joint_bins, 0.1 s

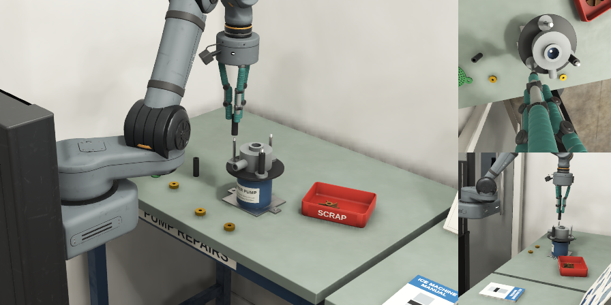R joints 30 -50 26 85 -23 81 -35, 558 58 230, -1 1 -100, 52 -85 -1, 15. Torso joints 820. Base. Camera -686 -1116 912, 66 63 -42, 70 -72 2

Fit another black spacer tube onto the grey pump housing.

129 127 129 130 129 124 129 23 128 128 128 128
